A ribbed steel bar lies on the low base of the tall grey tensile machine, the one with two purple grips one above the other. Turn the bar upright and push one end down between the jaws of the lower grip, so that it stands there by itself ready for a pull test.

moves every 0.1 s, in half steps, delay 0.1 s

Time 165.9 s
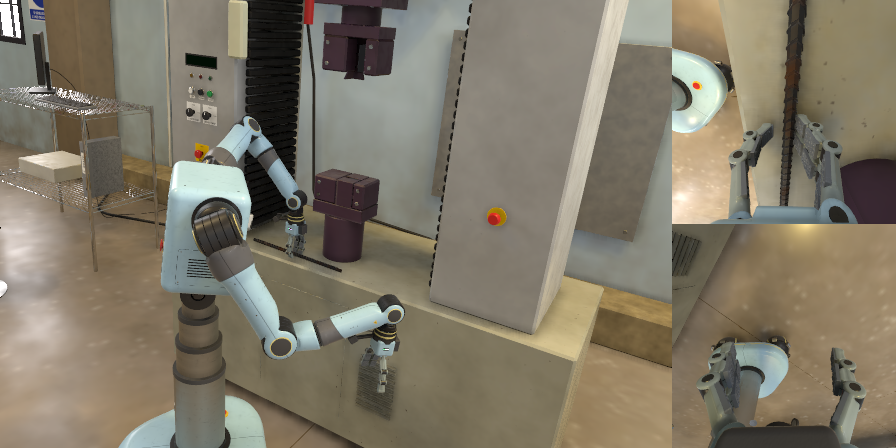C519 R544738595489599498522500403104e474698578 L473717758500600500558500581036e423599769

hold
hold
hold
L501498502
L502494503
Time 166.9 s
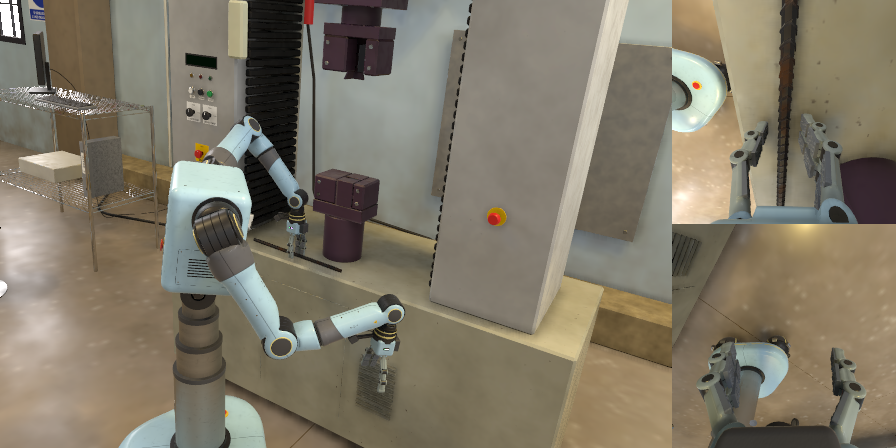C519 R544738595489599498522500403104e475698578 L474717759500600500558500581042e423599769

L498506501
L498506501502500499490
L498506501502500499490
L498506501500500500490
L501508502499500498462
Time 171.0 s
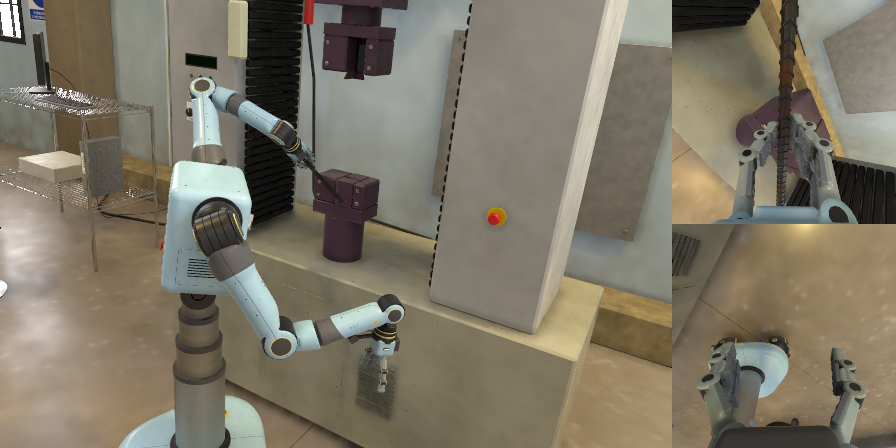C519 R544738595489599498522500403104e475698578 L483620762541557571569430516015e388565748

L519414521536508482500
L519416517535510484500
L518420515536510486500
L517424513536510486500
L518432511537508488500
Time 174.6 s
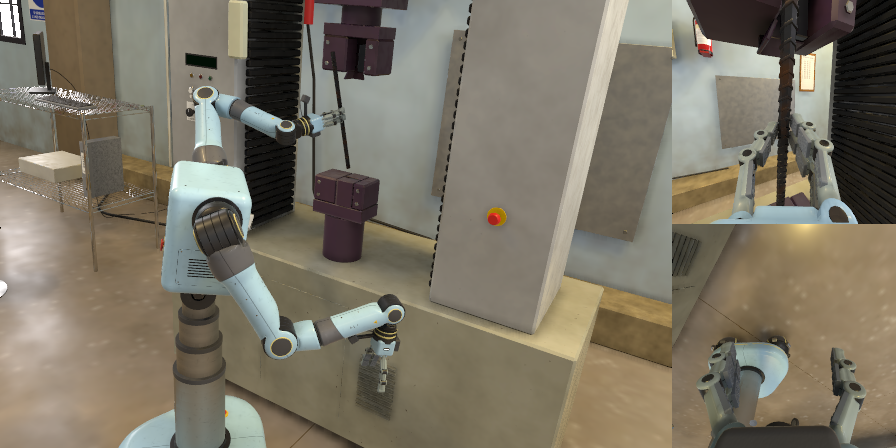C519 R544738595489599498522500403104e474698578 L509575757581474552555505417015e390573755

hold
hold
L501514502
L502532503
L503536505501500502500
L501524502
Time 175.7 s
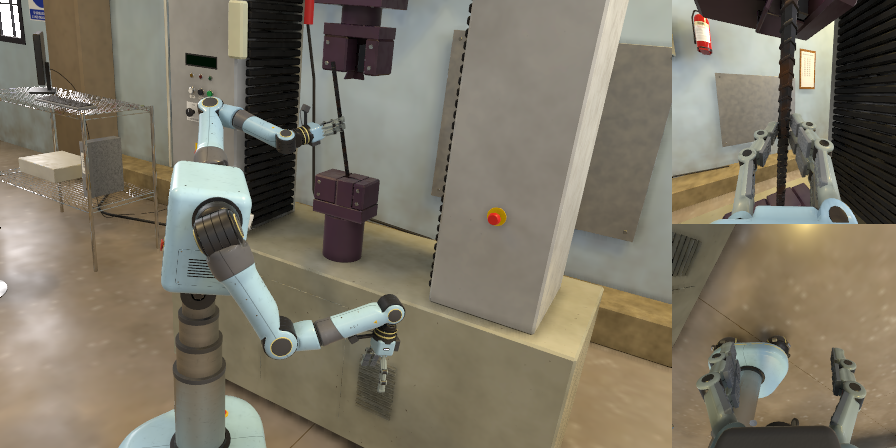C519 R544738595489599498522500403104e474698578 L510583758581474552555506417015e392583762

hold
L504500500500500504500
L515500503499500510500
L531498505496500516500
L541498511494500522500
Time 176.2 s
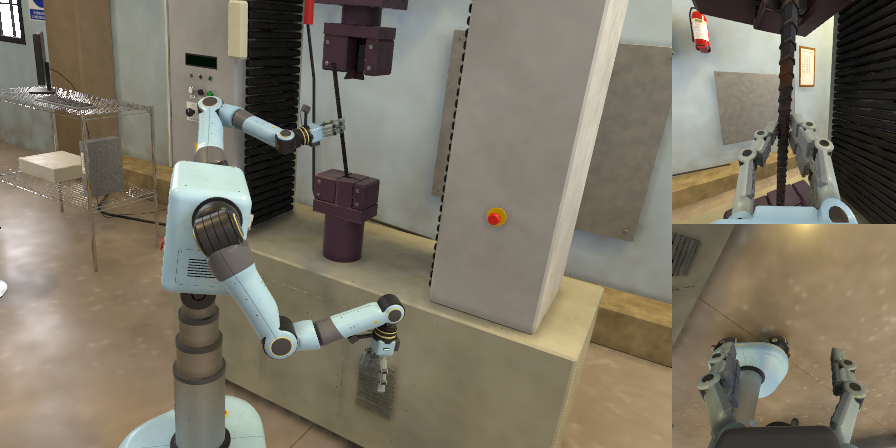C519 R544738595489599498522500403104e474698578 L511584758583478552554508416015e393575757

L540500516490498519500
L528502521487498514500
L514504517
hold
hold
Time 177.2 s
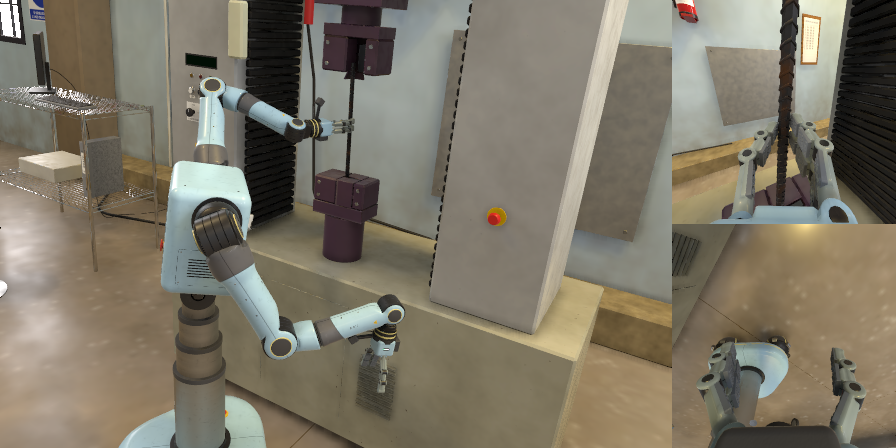C519 R544738594489599498522500403104e474698578 L519586764584495554554505416015e396565750

L502546511494500501500
L503556510
L504566507495500503500
L501564506495500503500
L499550503
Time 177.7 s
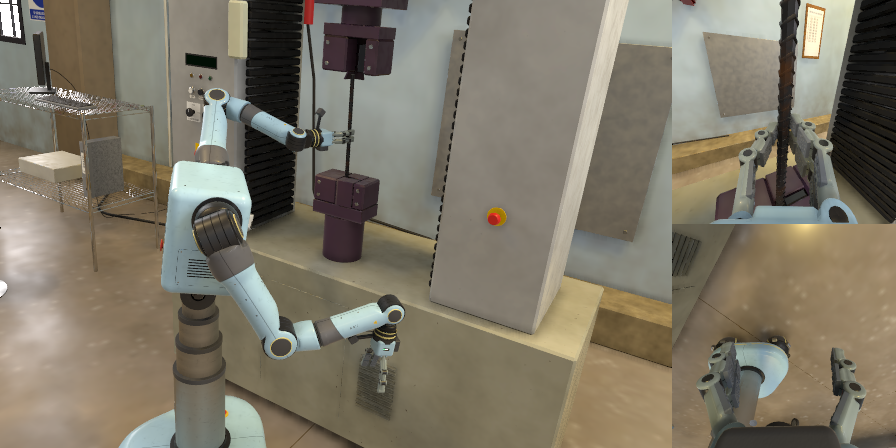C519 R544738594489599498522500403104e474698578 L520598767584498554554501416013e398576759

L500542500497500502500
L500532500
L500522500
L499510498
hold
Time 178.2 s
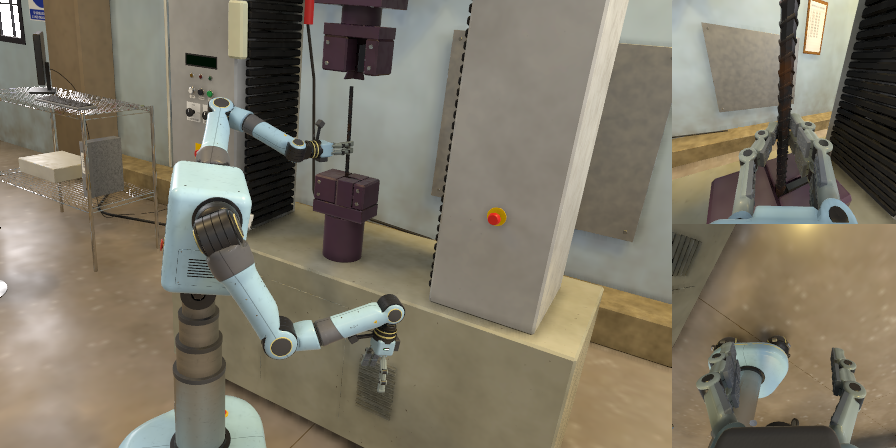C519 R544738595489599498522500403104e474698578 L520607768584499554554500416013e400583763

hold
L499506498499500503537
L499502498
hold
L498494497
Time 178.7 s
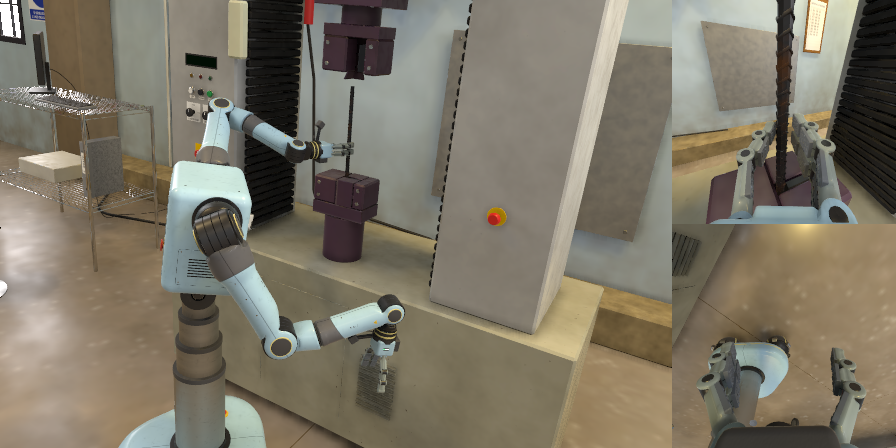C519 R544738595489599498522500403104e474698578 L520608768584501554554500416027e400583763

L486496487
L472496475
L459488457
L458480439
L468470428
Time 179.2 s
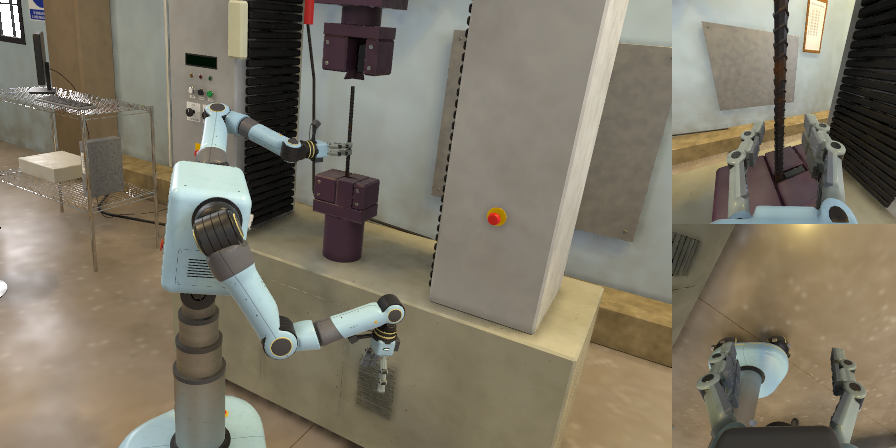C519 R544738595489599498522500403104e475698578 L515607763584501554554500416050e396589765

L481464428
L493472448
L500488477
hold
hold
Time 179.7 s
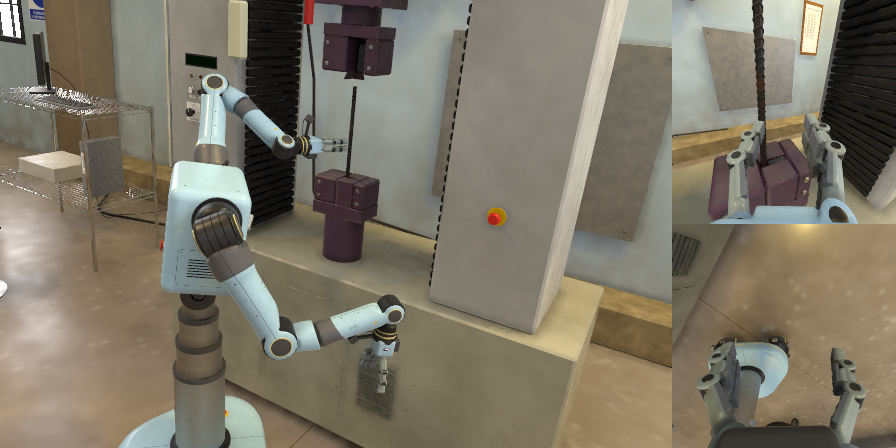C519 R544738594489599498522500403104e474698578 L510600749584501554554500416050e399560746

hold
hold
hold
hold
hold
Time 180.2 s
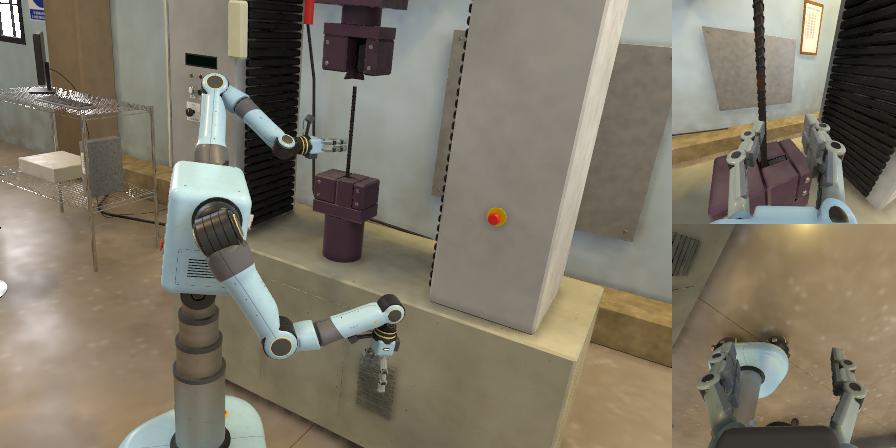C519 R544738595489599498522500403104e474698578 L511600749584501554554500416050e399560746

L500500500
hold
hold
hold
hold
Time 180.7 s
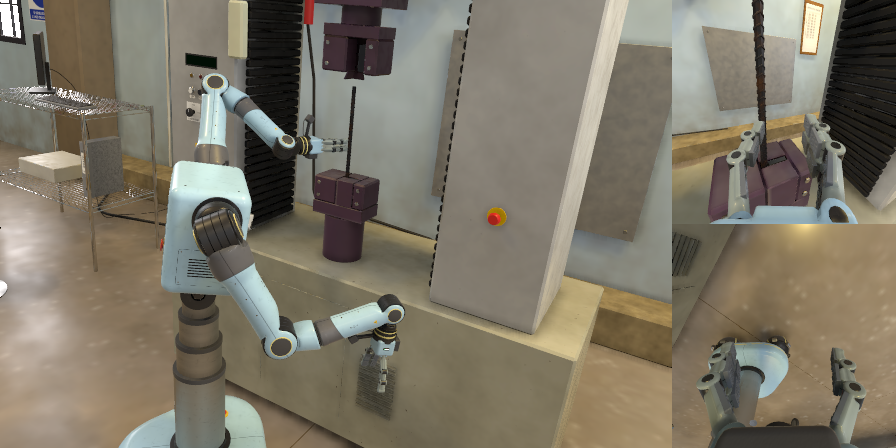C519 R544738595489599498522500403104e474698578 L511601749584501554554500416050e399561746

hold
hold
hold
hold
hold
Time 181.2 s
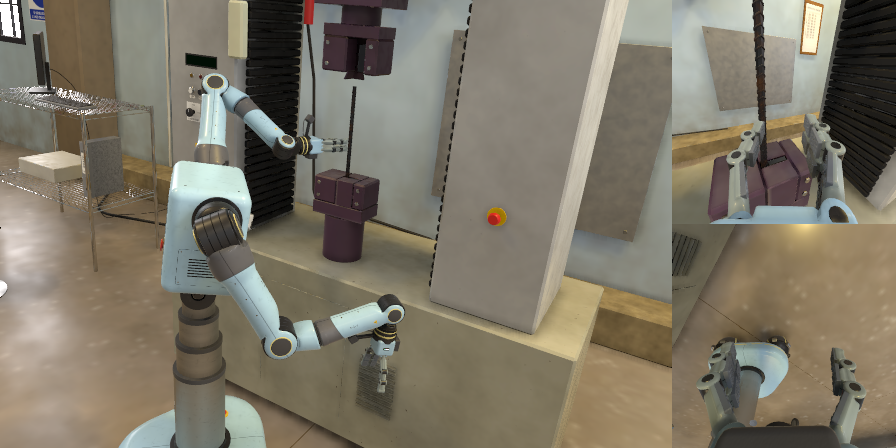C519 R544738595489599498522500403104e474698578 L511601749584501554554500416050e399561746

hold
hold
hold
hold
hold
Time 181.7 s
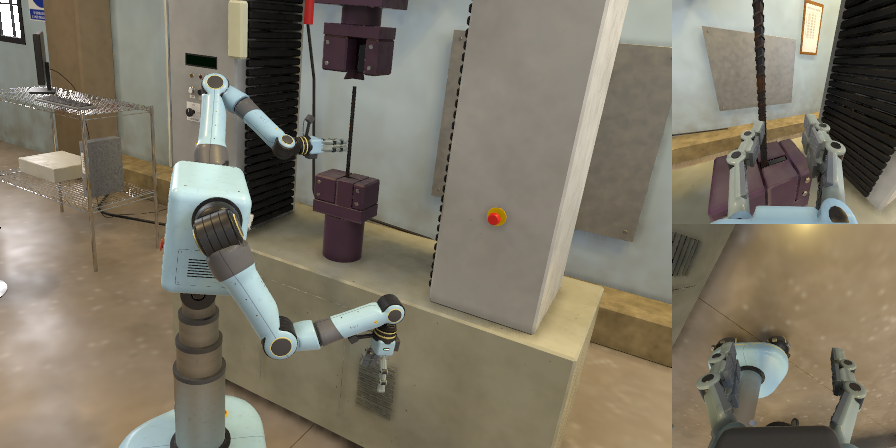C519 R544738595489599498522500403104e474698578 L511601749584501554554500416050e399561746

hold
hold
hold
hold
hold
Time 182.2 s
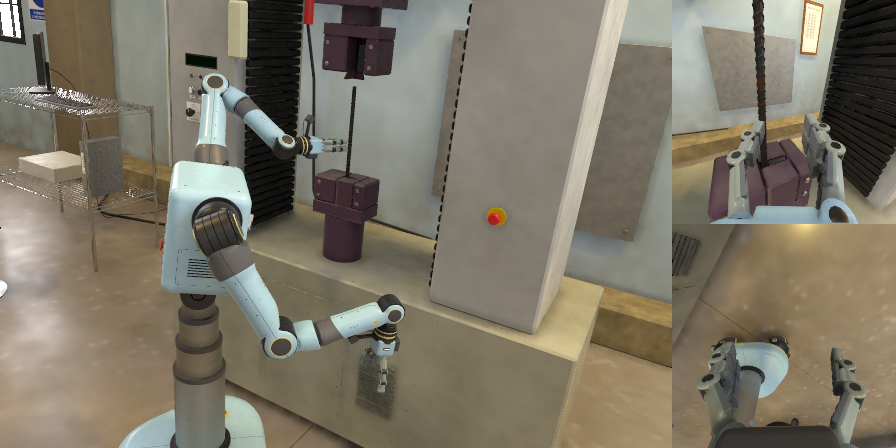C519 R544738595489599498522500403104e474698578 L511601749584501554554500416050e399561746

done
